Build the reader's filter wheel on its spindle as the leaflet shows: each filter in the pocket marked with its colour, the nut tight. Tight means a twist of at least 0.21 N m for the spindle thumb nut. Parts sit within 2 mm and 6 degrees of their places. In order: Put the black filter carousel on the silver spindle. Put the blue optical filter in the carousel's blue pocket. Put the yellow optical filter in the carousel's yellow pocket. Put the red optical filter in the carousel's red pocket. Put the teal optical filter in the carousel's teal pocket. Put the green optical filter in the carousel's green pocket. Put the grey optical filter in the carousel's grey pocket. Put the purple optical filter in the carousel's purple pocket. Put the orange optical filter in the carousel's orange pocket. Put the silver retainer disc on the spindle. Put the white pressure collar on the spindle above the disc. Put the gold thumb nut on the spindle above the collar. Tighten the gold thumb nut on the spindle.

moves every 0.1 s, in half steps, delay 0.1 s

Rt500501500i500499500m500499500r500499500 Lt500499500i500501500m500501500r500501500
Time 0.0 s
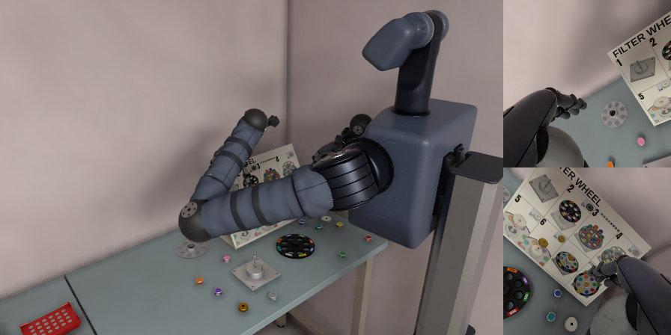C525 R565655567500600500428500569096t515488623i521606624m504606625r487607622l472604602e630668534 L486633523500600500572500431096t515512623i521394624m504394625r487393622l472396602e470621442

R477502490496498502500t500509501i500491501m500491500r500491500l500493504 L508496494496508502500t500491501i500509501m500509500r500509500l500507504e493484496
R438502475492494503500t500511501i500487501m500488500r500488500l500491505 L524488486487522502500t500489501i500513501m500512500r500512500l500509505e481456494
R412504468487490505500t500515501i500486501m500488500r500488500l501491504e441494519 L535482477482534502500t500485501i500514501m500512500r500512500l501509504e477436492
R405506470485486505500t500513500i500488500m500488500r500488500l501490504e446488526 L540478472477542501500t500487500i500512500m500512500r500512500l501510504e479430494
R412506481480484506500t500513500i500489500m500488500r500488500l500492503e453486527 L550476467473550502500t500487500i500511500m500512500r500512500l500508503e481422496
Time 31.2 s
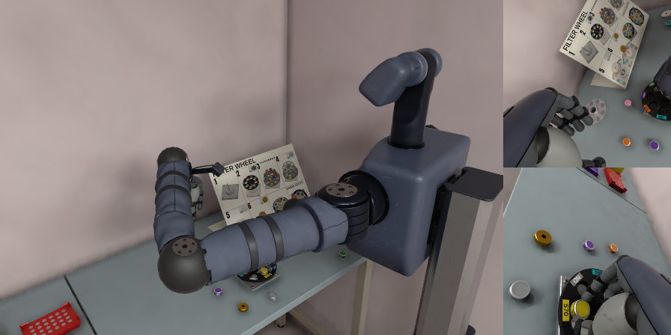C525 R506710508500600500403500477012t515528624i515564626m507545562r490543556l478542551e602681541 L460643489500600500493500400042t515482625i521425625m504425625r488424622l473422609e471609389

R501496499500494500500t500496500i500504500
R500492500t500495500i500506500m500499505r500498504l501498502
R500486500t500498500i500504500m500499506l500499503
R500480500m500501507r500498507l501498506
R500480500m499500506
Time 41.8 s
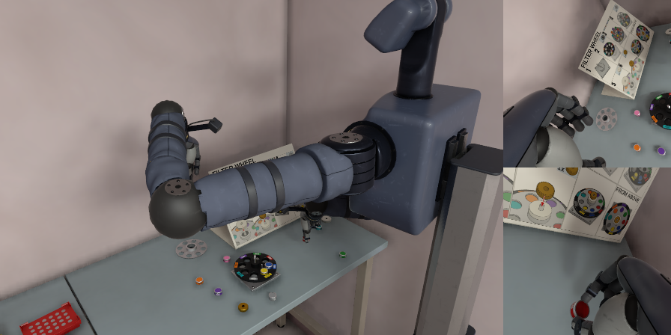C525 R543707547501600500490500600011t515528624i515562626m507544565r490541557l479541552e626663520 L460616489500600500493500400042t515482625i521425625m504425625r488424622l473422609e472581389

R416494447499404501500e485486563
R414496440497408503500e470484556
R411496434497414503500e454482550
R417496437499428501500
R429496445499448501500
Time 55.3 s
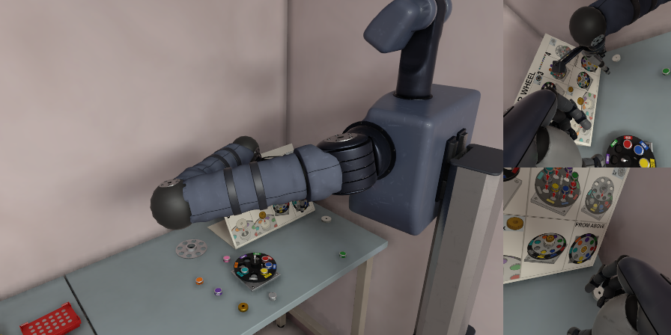C525 R547687574499600500520500598032t515515624i515579625m506543574r490540566l479539559e620659536 L511648511500600499464499407021t515479624i516428625m506456574r490460566l478461559e464596418

R574490579499520499500 L583562534503510500500
R557490559500510500500 L563548526501506501500
R532494530 L534528513
R512498508501500499500
hold
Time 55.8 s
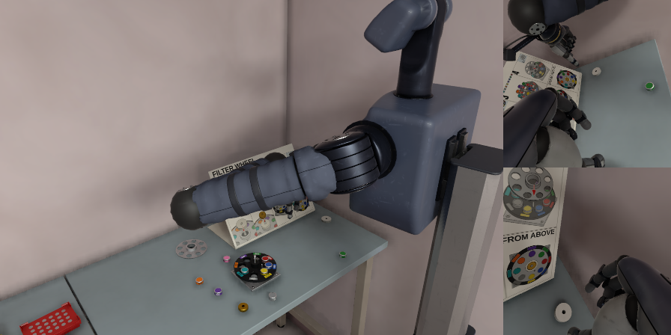C525 R564685592499600499536501593032t515515624i515579625m506543574r490540566l479539559e628656541 L530663519500600499457499410021t515479624i516428625m506456574r490460566l478461559e468609436

hold
hold
L501500501
R499504501 L501504501
R499516499e502514507 L500518500e499514501
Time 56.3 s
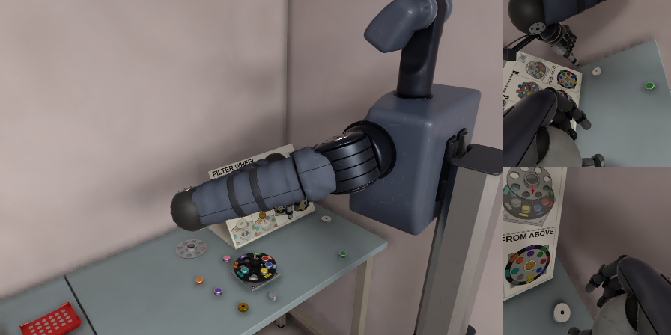C525 R564685592500600500536500593032t515515624i515579625m506543574r490540566l479539559e629656541 L530663519500600500457500410021t515479624i516428625m506456574r490460566l478461559e468609436

R499534499e503532506 L499534499e499532499
R501546501e503542500 L500546500e500544497
R503550506e500542497 L504546504500502500500e501544499
R503548503e501542499 L504546504e500542500
R501500501 L501500501500498500500
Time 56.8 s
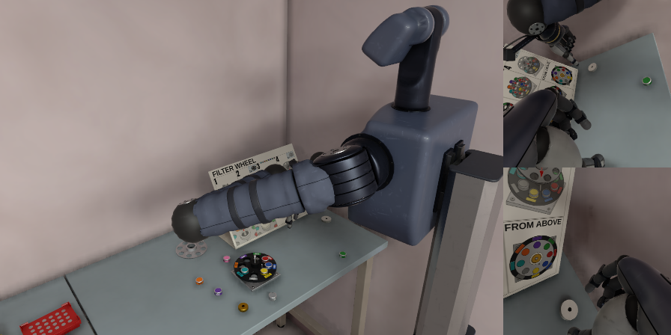C525 R564692592500600500536500593032t515515624i515579625m506543574r490540566l479539559e629663541 L530671519500600500456500410021t515479624i516428625m506456574r490460566l478461559e468616436

hold
hold
hold
hold
Re497506494
Re488514475
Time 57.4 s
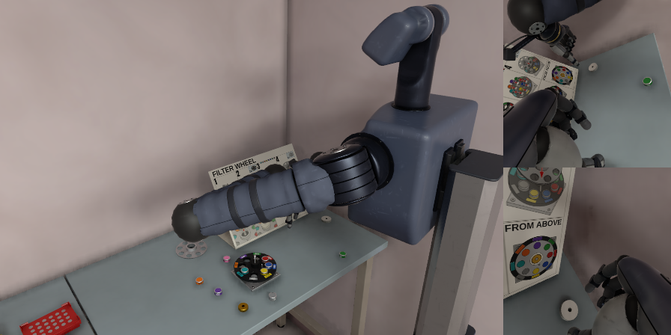C525 R563692592500600500536500593032t515515624i515579625m506543574r490540566l479539559e629662541 L530671519500600500457500410021t515479624i516428625m506456574r490460566l478461559e468616436

Re477518457
Re471518449
Re471516452
hold
hold
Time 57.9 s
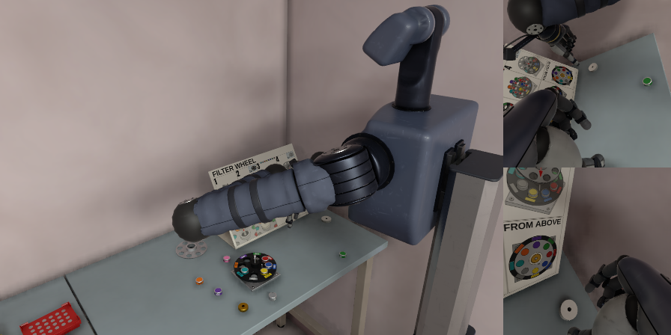C525 R564692592500600499536501593032t515515624i515579625m506543574r490540566l479539559e623667531 L530671519500600500457500410021t515479624i516428625m506456574r490460566l478461559e468616436

hold
hold
hold
R500500500
R500510500e497512494 L499508499e500510500
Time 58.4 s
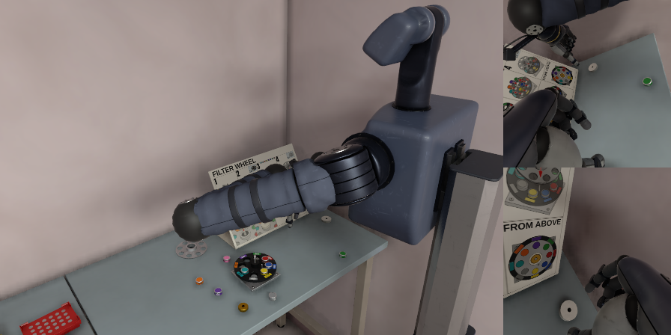C525 R564692592500600500536500593032t515515624i515579625m506543574r490540566l479539559e622667530 L530671519500600500457500410021t515479624i516428625m506456574r490460566l478461559e468616436

R500524500e497528494 L500524500e500526500
R500536500e499538499 L500538500e500538500
R500538500e500540500 L500538500e500538500
R500530500e500532500 L500528500e500530500
R500514500 L500512500
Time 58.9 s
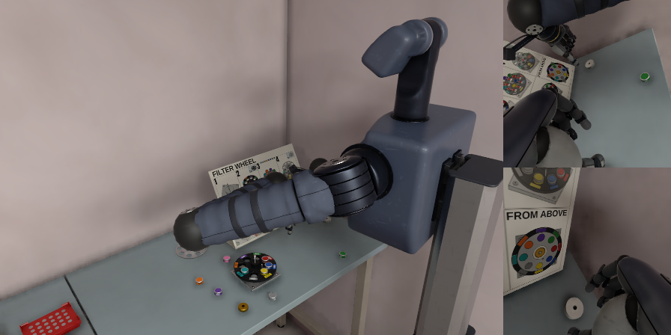C525 R564699592500600500536500593032t515515624i515579625m506543574r490540566l479539559e622674530 L530678519500600500457500410021t515479624i516428625m506456574r490460566l478461559e468623435

hold
hold
L501502499
hold
L504504501
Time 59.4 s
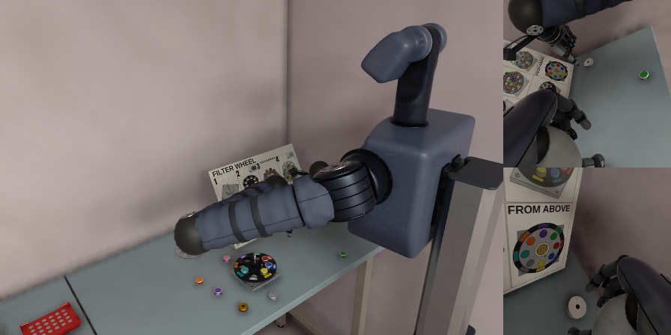C525 R564701592500600500536500593032t515515624i515579625m506543574r490540566l479539559e622676530 L530679519500600500457500410021t515479624i516428625m506456574r490460566l478461559e468625435

L529516513
L558534526
L583552536
L599564543500498500500
L605572546
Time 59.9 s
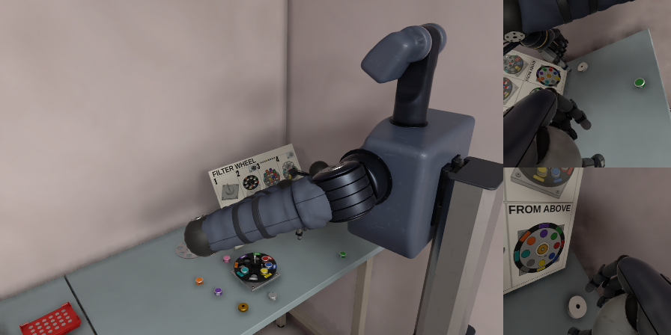C525 R564701592500600500536500593032t515515624i515579625m506543574r490540566l479539559e622676530 L541686523500600500457500410021t515479624i516428625m506456574r490460566l478461559e474633445

L606576544501498501500e582570571
L602580543501498501500e587564562
L596580540501498501500e590560550
L579570532e579548535
L559554525e562534525
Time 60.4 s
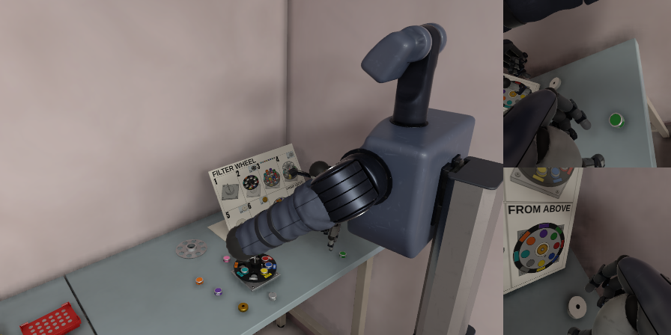C525 R564701592500600500536500593032t515515624i515579625m506543574r490540566l479539559e622676530 L567705534500600499459499409021t515479624i516428625m506456574r490460566l478461559e496652463

L530530514503498500500e533518511
L509510503
hold
L499500499
hold
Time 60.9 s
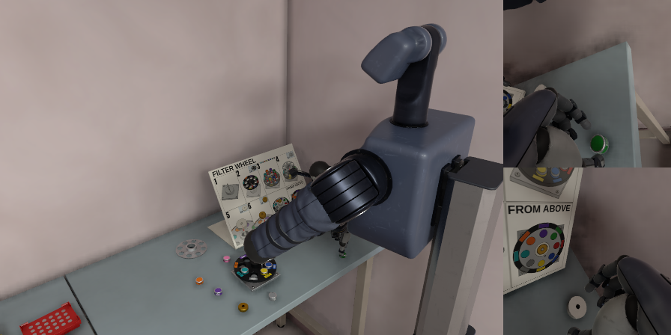C525 R564701593500600500536500593032t515515624i515579625m506543574r490540566l479539559e622676530 L577715539499600500460500409021t515479624i516428625m506456574r490460566l478461559e505656466

hold
L500512503
L500524503t500496500i500503500
L499522501t500495500
L500514500i500504500
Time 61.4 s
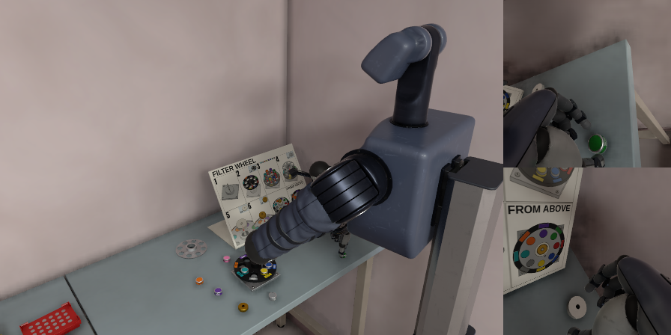C525 R564701593500600500536500593032t515515624i515579625m506543574r490540566l479539559e622676530 L577717539500600500460500409020t515478624i516429625m506456574r490460566l478461559e506657466

Lt500496500i500504500
Lt500497500
Lt500497500i500504500
Lt500497500
Lt499499500i499501500
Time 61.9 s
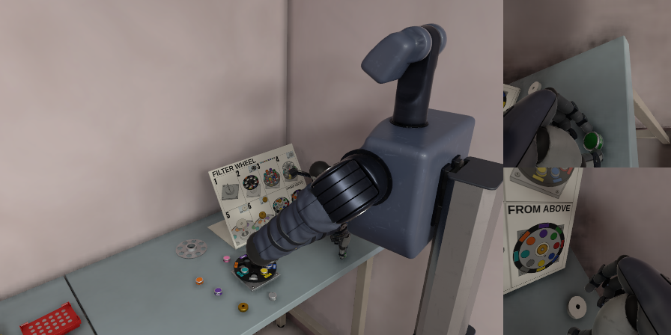C525 R564701593500600500536500593032t515515624i515579625m506543574r490540566l479539559e622676530 L577719539500600500460500409012t515472624i516433625m506456574r490460566l478461559e506658466

Lt500497499i500503499
L499500499t501493498i501507498m500500497r500500497l501499498
Lt501489497i501511497l501499497
Li501510497m500500497r500500497
Lm500500497r500500497l501500497
Lm500500497r500500497
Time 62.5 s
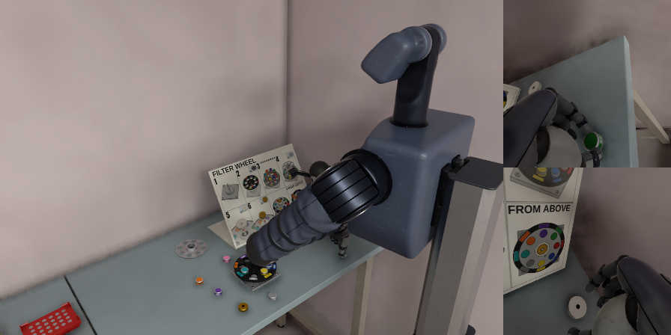C525 R564701593500600500536500593032t515515624i515579625m506543574r490540566l479539559e622676530 L577719539500600500460500409010t515471624i515436625m506456571r490460563l479461557e506658466

Lm500500497r500500497l500500498
L490490499m500500497r500500497l500500498
L473472497499502499500
L443464491499504499500m500500497r500499497l500499498
L413468485500506500500
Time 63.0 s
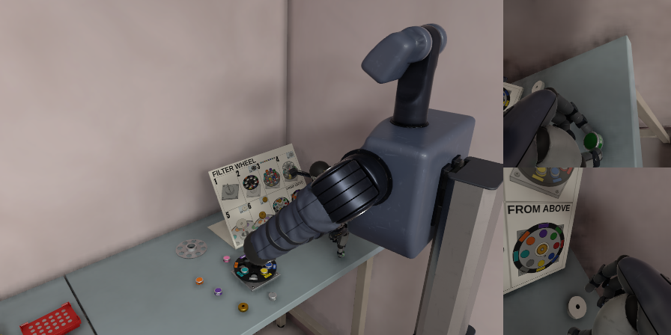C525 R564701593500600500536500593032t515515624i515579625m506543574r490540566l479539559e622676530 L574716539500600500459500409010t515471624i515436625m507456567r490460559l479461553e503656465

L390474483500510500500m500500497
L383476482500512500500m500499498r499499499l500499499e414430464
L382480480500514500500
L383482482499514499500
L383482482499514499500m500500499r500499499l500499499
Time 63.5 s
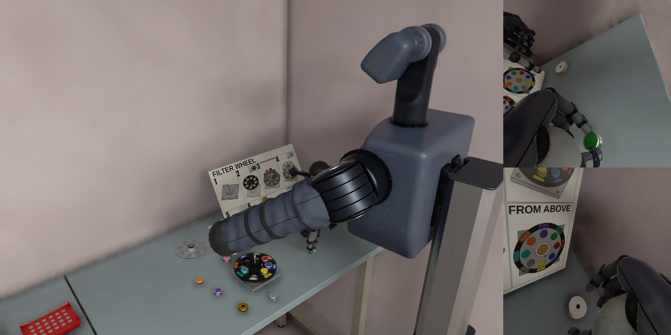C525 R564701592500600500536500593032t515515624i515579625m506543574r490540566l479539559e622676530 L546709534499600500451500413010t515471624i515436625m507455563r490458557l478459552e482641456

L382482480499514499500
L382484480500514500500
L383488482500512500500
L395496484499510499500
L412504486499508499500
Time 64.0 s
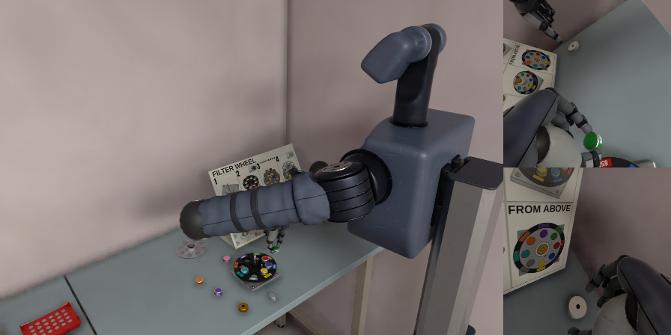C525 R564701592500600500536500593032t515515624i515579625m506543574r490540566l479539559e622676530 L514705529500600500440500420010t515471624i515436625m507455562r490458556l478458551e469622446

L443510488
L474510495499502501500
L497508500
hold
hold
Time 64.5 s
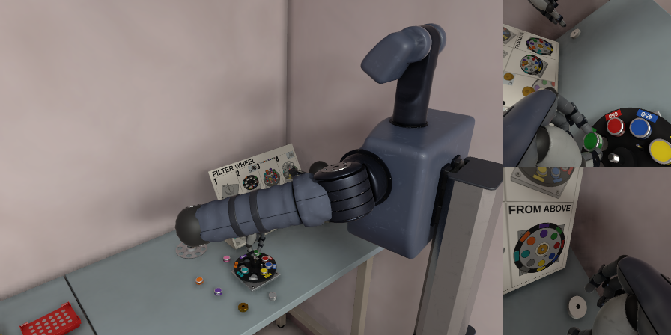C525 R564701592500600500536500593032t515515624i515579625m506543574r490540566l479539559e622676530 L501707527500600500437500422010t515471624i515436625m507455562r490458556l478458551e468623441

hold
hold
L500504500
L501508501
L501510501t500489498r500499500
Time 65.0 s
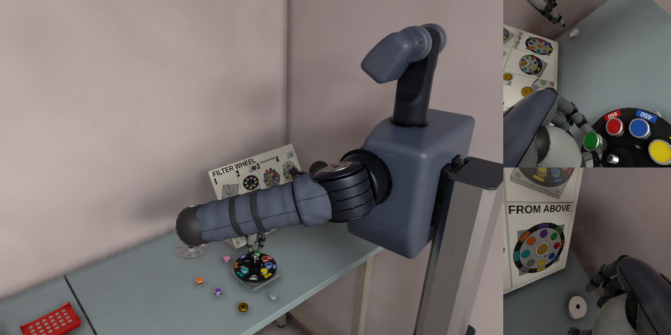C525 R564701592500600500536500593032t515515624i515579625m506543574r490540566l479539559e622676530 L501707527500600499437500422010t515471624i515436625m507455562r490458556l478458551e469624441

L500510500
L499512499
L499512499
hold
L500502500
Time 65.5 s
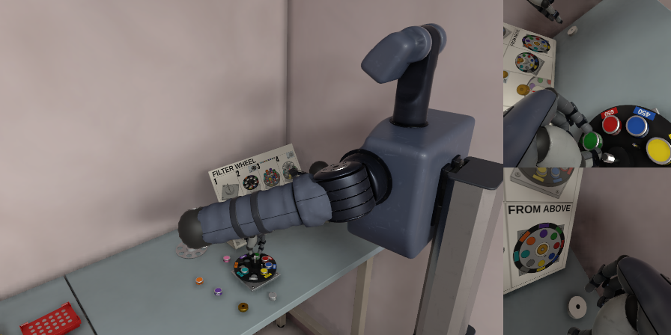C525 R564701592500600500536500593032t515515624i515579625m506543574r490540566l479539559e622676530 L501710527500600499437500422010t515470624i515435625m507455562r490457556l478458551e469626442

hold
hold
L500502500500498500500t500495499i501505499
L500502500500496500500t500501500i500501500
L500500500501494499500t500502500i500498500
L501500499501494499500t500503500i500497500
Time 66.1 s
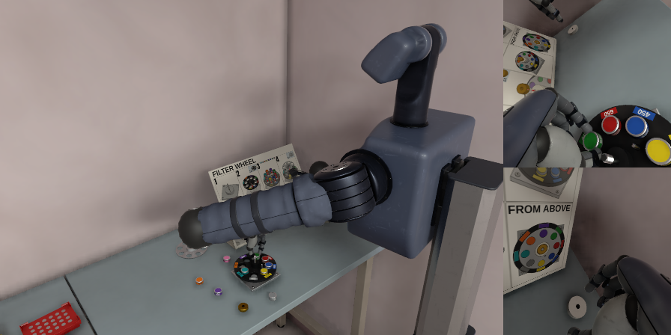C525 R564701592500600500536500593032t515515624i515579625m506543574r490540566l479539559e622676530 L501710527500600499438499421010t515470624i515435625m507455562r490457556l478458551e469625442

L501498499500494500500t500503500i500496500
L500496500500494500500t500504500
L499484501t500505500i500499500m500501502r500501502l500501501
L501472499500498500500t500503500i500499500m500501506r500502503l500502504
L503456491m500500507r500502507l501503504e487466488
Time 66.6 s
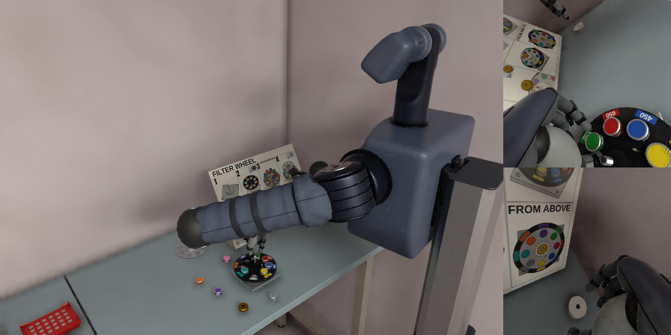C525 R564701592500600500536500593032t515515624i515579625m506543574r490540566l479539559e622676530 L501709527500600500442500418018t514476624i515431625m507456563r490457556l478458551e469624441

L506448479500496500500t501501500i500498500m500499507r500500505l501502505
L515458446499484501500m500500506r500501503l501500503
L527478416499472501500m500500502r500500502l500500503
L533506403501466499500m499500502r500500502l500500503e505522395
L533530403501462499500m499500502r500500502l500500502e524558386
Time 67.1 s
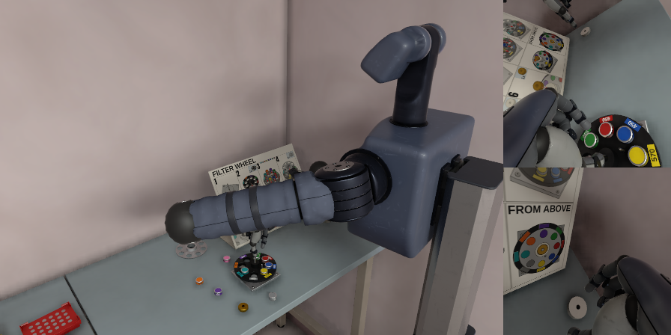C525 R564701593500600500536500593032t515515624i515579625m506543574r490540566l479539559e622676530 L504699517499600499452499412020t515478624i515429625m507456572r490459563l479461557e465616430

L529546404500462500500r500500502l500500502e537564390
R500500500 L526554410500464500500m500500501e543556401
L521556430500474500500r500501501
L515552451500486500500
L509534476l501500500
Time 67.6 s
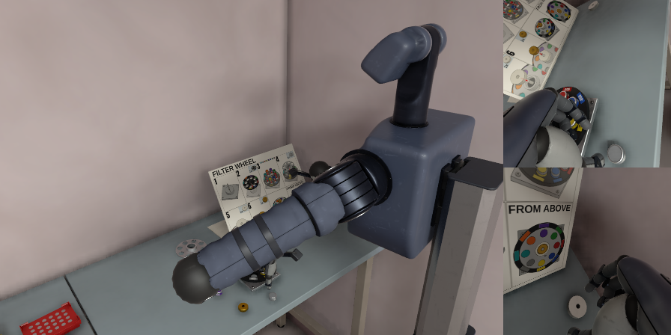C525 R564701592500600500536500593032t515515624i515579625m506543574r490540566l479539559e622676530 L511709494501600500481500402020t515478624i515428625m506456574r490459565l478461560e474630403

L503514491
hold
hold
L501512501
L502522504t500496500i500503500
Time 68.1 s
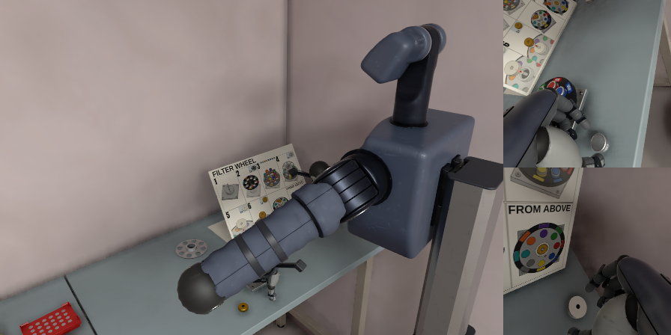C525 R564701592500600500536500593032t515515624i515579625m506543574r490540566l479539559e622676530 L513715489500600500484500401020t515478624i515428625m506456574r490460566l479461560e475632400

L502522504t500495500i500504500
L499514501t500495500
L500506500t500495500i500504500
Lt500496500i500504500
Lt500496500i500504500
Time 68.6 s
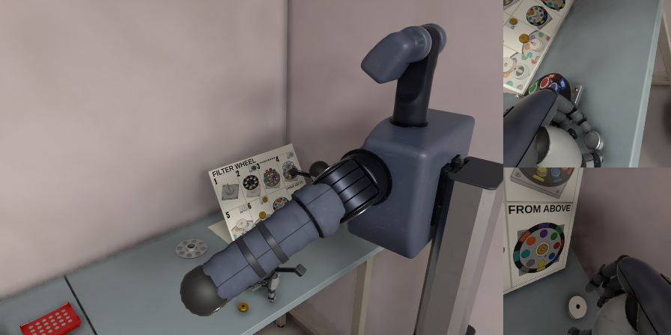C525 R564701592500600500536500593032t515515624i515579625m506543574r490540566l479539559e622676530 L513719490501600500484500401013t516472624i515432625m506456574r490460566l479461560e476634401

Lt499500500i499500500
Lt500496499i500504499l500500499
Lt500492498i501508498m500500497r500500497l500500497
L500498500t501489497i502511497
L500486500m500500497r500500497
L499472501499498501500t501489497i501511497m500500497r500500497l501499497
L489458512499490501500m500500497r500500497
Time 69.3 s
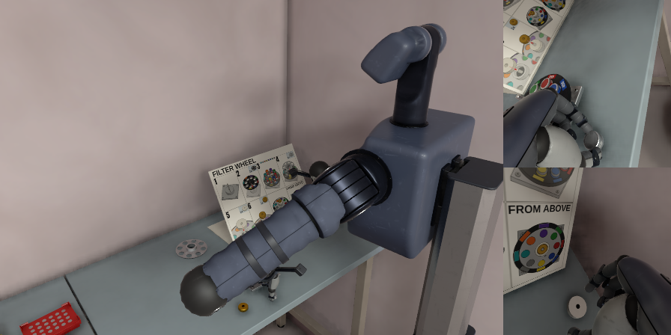C525 R564701592500600500536500593032t515515624i515579625m506543574r490540566l479539559e622676530 L513718489501600500484500401009t515470624i516435625m506456571r490460563l479461557e476634401

L477450525500480500500m500500497r500500497
L463450542500460500500m500500497r500500497l500500498
L453458557500442500500
L450480560500440500500m500500497r500499498l500500498e506534541
L454498553500450500500
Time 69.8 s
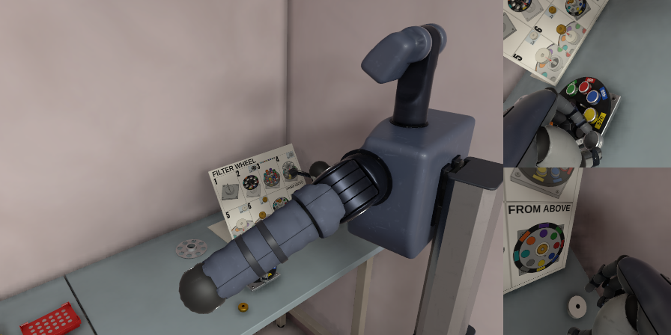C525 R564701592500600500536500593032t515515624i515579625m506543574r490540566l479539559e622676530 L507707496500600500507500400009t515469624i515435625m506456567r491460559l479460554e476635403

L472506534501470501500m500500497r499499498l500499498
L490510510
hold
Lm500499499r500498499l500499499
hold
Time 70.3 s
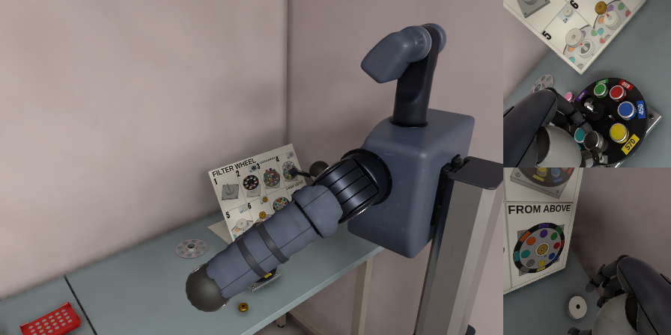C525 R564701592500600500536500593032t515515624i515579625m506543574r490540566l479539559e622676530 L499707506500600500537500407009t515469624i515435625m506456563r490459556l478459551e477640409

hold
L499504501
L497508503
L499510501
L500510500
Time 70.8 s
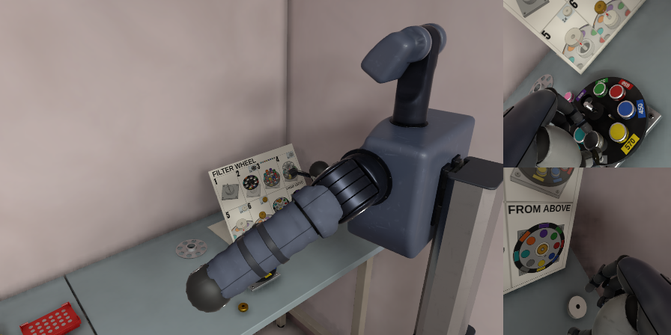C525 R564701592500600500536500593032t515515624i515579625m506543574r490540566l479539559e622676530 L498707506500600500536500407009t515469624i515435625m506455562r490457556l478458550e477640410

L500512500
L500512500
hold
L500504500
hold
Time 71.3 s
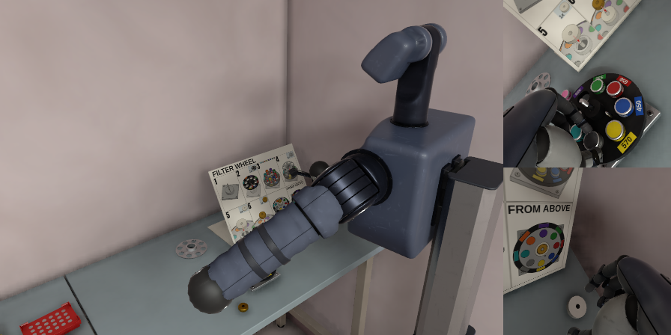C525 R564701592500600500536500593032t515515624i515579625m506543574r490540566l479539559e622676530 L498710506500600500536500407010t515470624i515435625m506455562r490457556l478458550e478641410

hold
L501500501500498500500t500494499i501505499
L501500501500496500500t500501500i500501500
L500500500500494500500t500502500i500499500
L500498500500494500500t500503500i500497500
L500498500500494500500t500503500i500496500
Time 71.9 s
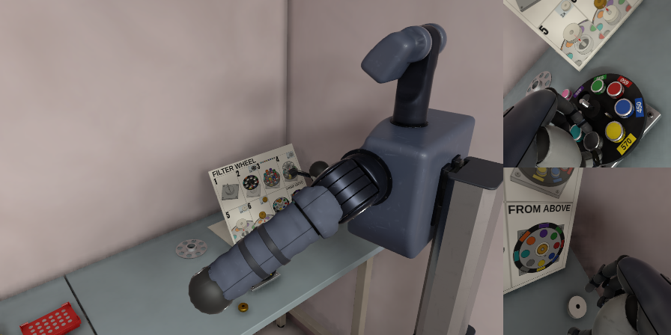C525 R564701592500600500536500593032t515515624i515579625m506543574r490540566l479539559e622676530 L499710506500600500539500408012t515471625i515434625m506455562r490457556l478458550e478642410

L500494500500494500500t500503500i500496500
L500484500t500504500i500498500m500501505r500502503l500501501
L494474497m500502507r500502506l501502505
L467478489m500502508r500501505l500502504
L437492477500498500500t500502500i500499500m500500506r500500503l501501506
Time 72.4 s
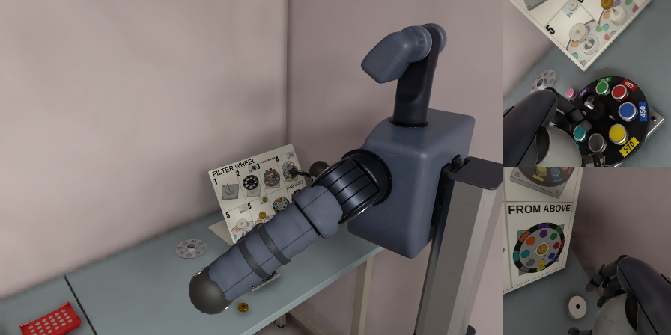C525 R564701592500600500536500593032t515515624i515579625m506543574r490540566l479539559e622676530 L498707506500600500542500409018t515476624i515430625m506456566r490459558l478459552e478641410

L408516467m500499504r500500502l500501504e486458462
L394534462500498500500t500501500m500500502r500500502l501501504e489460465
L402540464m500500502r500500502l500500502
L427536473500498500500i500501500r500500502
L460520485r500500502l500500501
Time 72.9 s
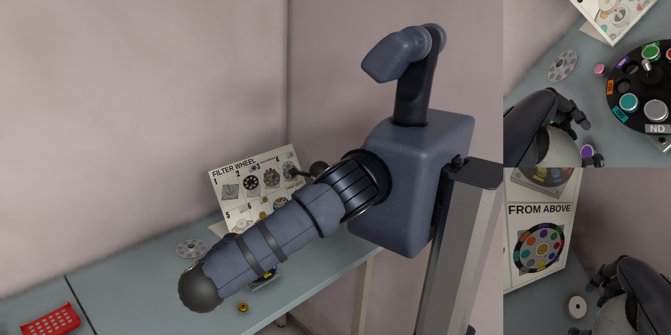C525 R564701592500600500536500593032t515515624i515579625m506543574r490540566l479539559e622676530 L477711498500600500544500410020t515478624i515429625m506457573r490459563l479461558e475632402

L488506495r500500502
L500500500
hold
L501502501i500499500
L501514501
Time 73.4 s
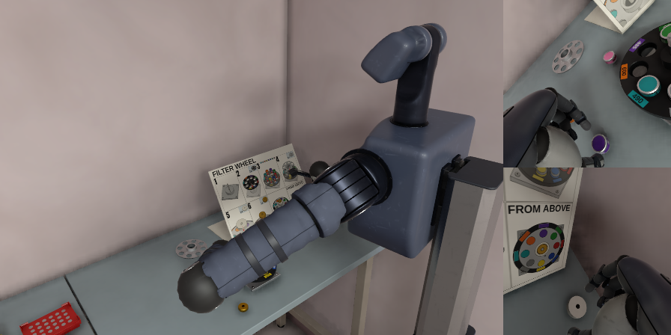C525 R564701592500600500536500593032t515515624i515579625m506543574r490540566l479539559e622676530 L470714496500600500544500410020t515478624i515429625m506457574r490459566l479461560e475632401

L501522501t500495500i500504500
L501520501
L500514500t500495500
L500508500t500495500i500505500
Lt500496500
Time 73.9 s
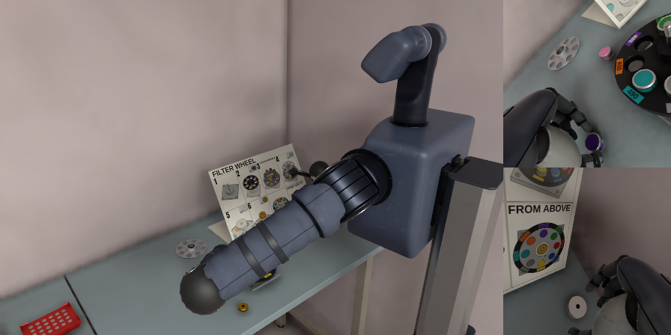C525 R564701592500600500536500593032t515515624i515579625m506543574r490540566l479539559e622676530 L470719496500600500544500410014t515473624i515432625m506457574r490459566l479461560e476634402

Lt500496500i500505500
Lt500497499i500503499
L501496501t501493498i501507498m500500499r500500499l500499498
L509476511500502500500t502489497i502511497m500500497r500500497l501500497
L521452528500506500500t501489497l501499497
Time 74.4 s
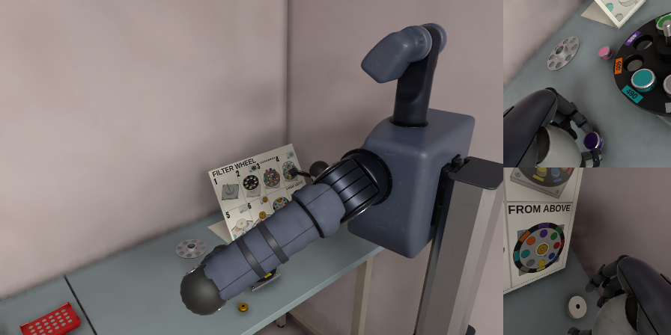C525 R564701592500600500536500593032t515515624i515579625m506543574r490540566l479539559e622676530 L471718496500600500544500410010t515471624i515435625m506457573r490459565l478461559e476634402

L539440552500516500500t501488497i502511497m500500497r500500497l501499497
L558440576500526500500i501511497m500500497r500500497e479492555
L567458589500534500500m500500497l500500498e482500576
L570480592500538500500m500500497r500500497l500500498e488508587
L563498583500530500500
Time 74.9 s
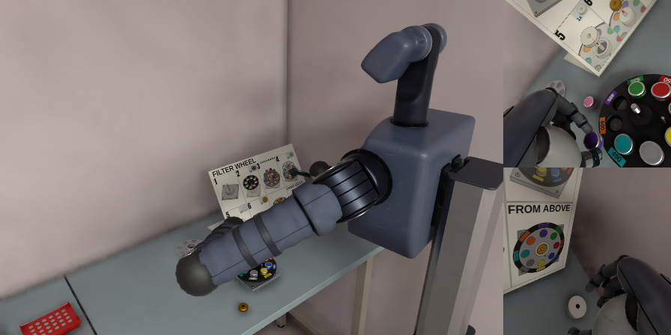C525 R564701592500600500536500593032t515515624i515579625m506543574r490540566l479539559e622676530 L484705514500600500523500403009t515470624i515435625m507457568r490459561l479460555e472633413

L549506565500520500500m500500497r500499497l500499498
L528508534
L509508508m500500497r500499498l500499498
L500506497
Lm500499498r499499498
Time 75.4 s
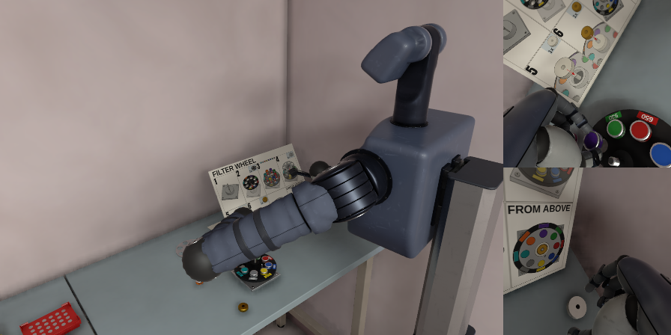C525 R564701592500600500536500593032t515515624i515579625m506543574r490540566l479539559e622676530 L493707525500600500511500401009t515470624i515435625m507457564r490458557l478459552e473636427

hold
hold
L500504503
L499508501
L500510500
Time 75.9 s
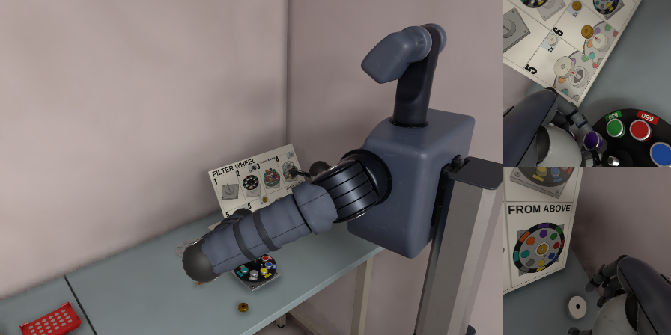C525 R564701592500600500536500593032t515515624i515579625m506543574r490540566l479539559e622676530 L493707526500600500511500401010t515470624i515435625m507456563r490458556l478459551e473637427

L500510500
L500512500
L500512500
hold
hold
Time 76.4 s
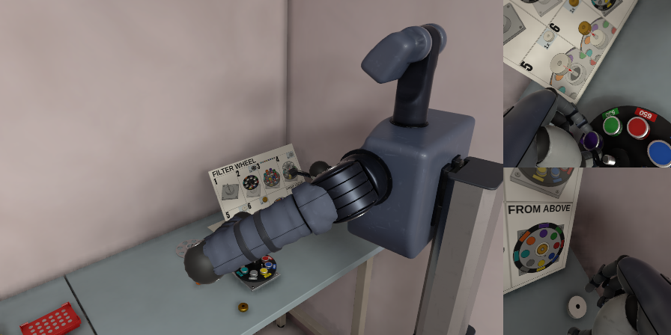C525 R564701592500600500536500593032t515515624i515579625m506543574r490540566l479539559e622676530 L493710526500600500511500401010t515470624i515436625m507456563r490458556l478459551e474638427

hold
Lt500489497m500499500r500499500
Lt499491498i501508498
L500500500500498500500t500497499i501503499m499500500r500500499
L500500500500496500500t500501500i500499500m500501500r500501500
